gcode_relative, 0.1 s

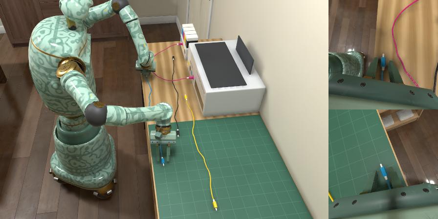R 459 -564 864, -9 -49 -87, -99 17 1, 32. L 454 68 865, 2 51 -86, 98 -17 -8, 29. Base. Camera 339 -1358 1935, 11 71 -69, 99 -16 0

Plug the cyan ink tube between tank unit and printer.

T1 G91 G1 X0.1 Y0.0 Z-1.6
T2 G91 G1 X-0.4 Y0.3 Z-1.9
